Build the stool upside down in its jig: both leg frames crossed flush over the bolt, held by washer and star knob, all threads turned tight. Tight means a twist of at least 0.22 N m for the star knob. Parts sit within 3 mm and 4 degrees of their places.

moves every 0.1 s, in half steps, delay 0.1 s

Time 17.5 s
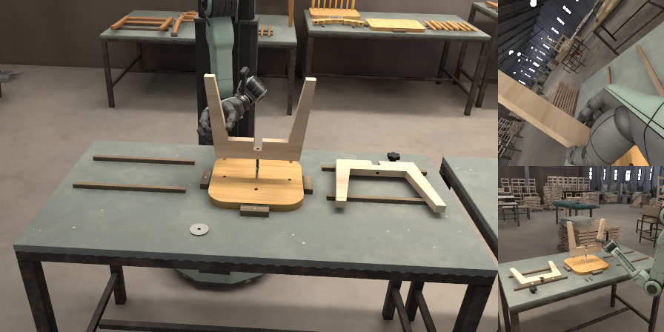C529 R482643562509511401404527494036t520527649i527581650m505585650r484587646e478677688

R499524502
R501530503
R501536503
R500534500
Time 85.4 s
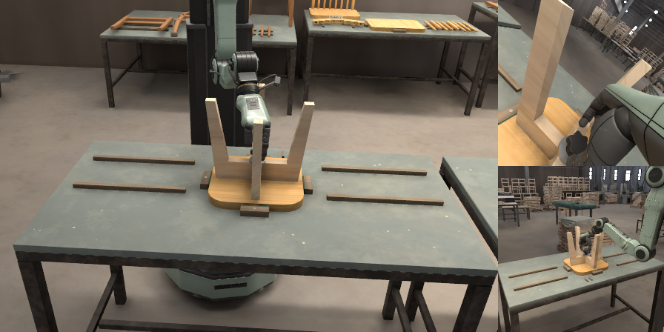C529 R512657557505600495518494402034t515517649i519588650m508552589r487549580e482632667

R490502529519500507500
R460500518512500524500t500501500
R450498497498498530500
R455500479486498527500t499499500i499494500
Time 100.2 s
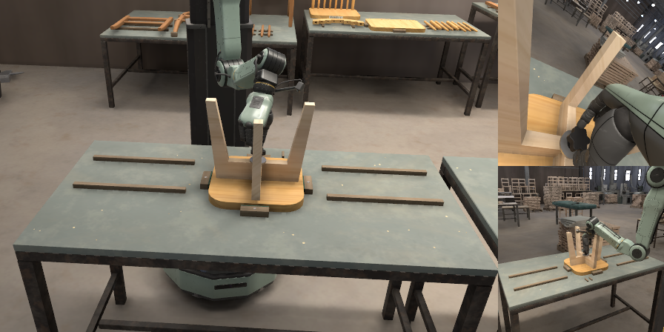C529 R511657558501600499458499409022t508526648i522581650m508554576r486552567e486631661

R500492500t502496500i500504500m500500501r500500501
R500486500t507493500i499509499m500499506r500498505
R502472501499500502500t508492501i498511500m500498509r500499506
R502454501496500503500t507492501i498511500m500498509r500499506
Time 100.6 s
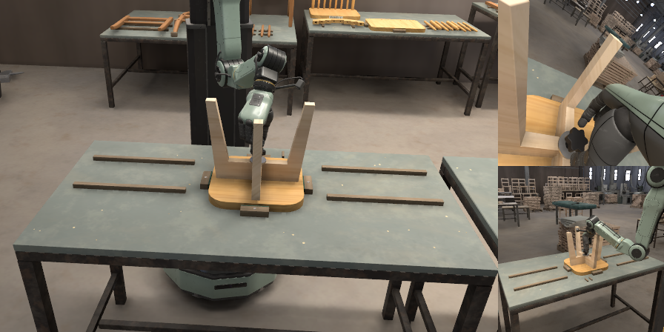C529 R511655558501600499457499410028t511523648i521586650m508554578r487551569e487631660

R502436501494500504500t504494501i499508500m499500507r500499506
R501422503491500504500t503496500i500504500r500498505
R501412503490500506500r500498504
R502408501490500506500m500500501
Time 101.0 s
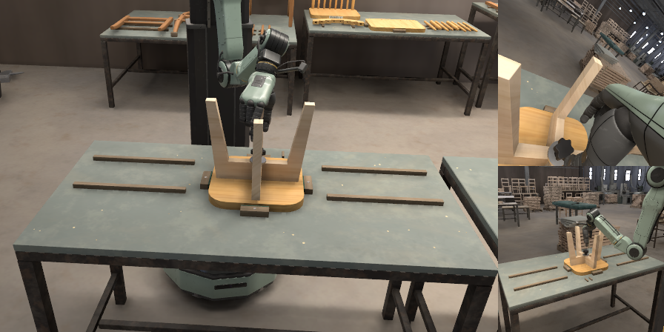C529 R511639559498600493457493410042t519514649i520598650m508552589r487549578e489631657

R502410501490500506500
R502416501491500504500
R502428501492500503500
R502444501494500504500
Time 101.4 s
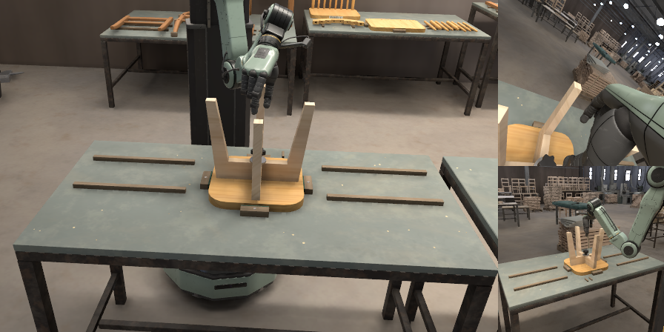C529 R512620558495599485458484411042t519514648i520598650m508552589r487548579e493629650

R500464500496500503500
R500486500
hold
R498500499
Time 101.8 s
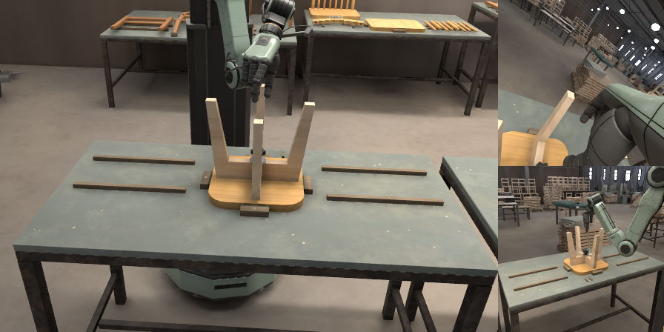C529 R512613559493598483458481411042t519514648i520598650m508552589r487548579e496627646

hold
R500500500
hold
hold
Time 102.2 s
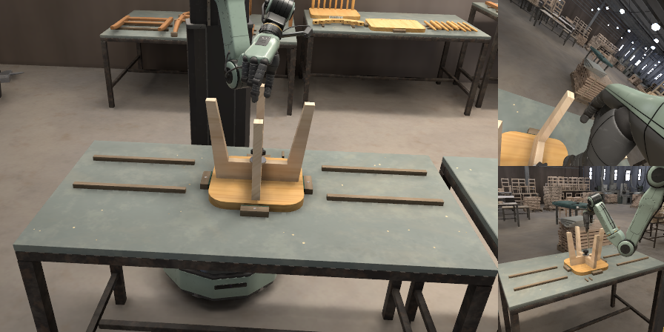C529 R512613558493598483458481411042t519514648i520598650m508552589r487548579e496627646

hold
hold
hold
hold
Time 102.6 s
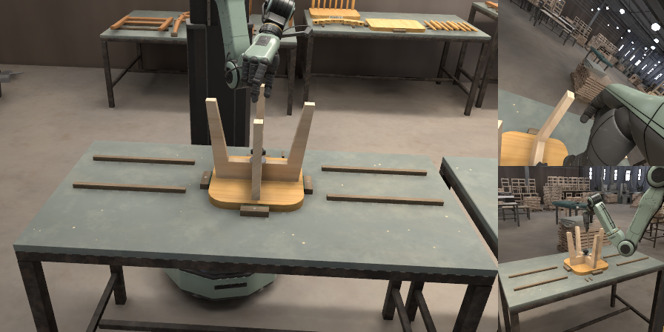C529 R512613558493598483458481411042t519514648i520598650m508552589r487548579e496627646

done
